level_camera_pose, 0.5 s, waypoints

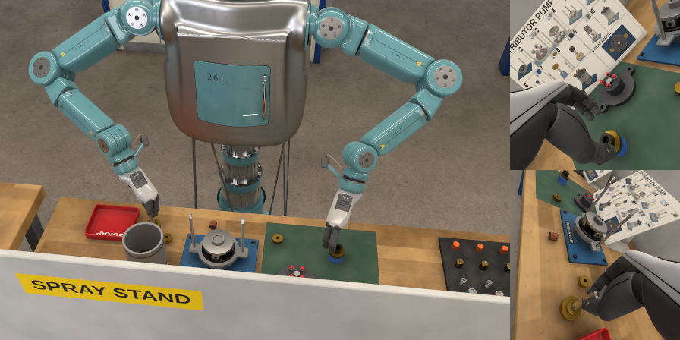R -281 1118 945, 0 100 0, 63 0 -77, 0, tips 15 38 124, 16 59 125, 7 44 64. L 209 1097 846, 0 100 0, 36 0 93, 52, tips 15 -13 125, 24 -80 126, 6 -80 125. Base. Camera 1190, 0 71 70, 100 -1 0
R430779486500600500563500423000t500500500i500500500m500500500 L552774462500600500536500593052t500500500i500500500m500500500 B500500500

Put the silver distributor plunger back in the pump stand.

Rt501511496i502489496m500501499 L556779460500600500536500593052
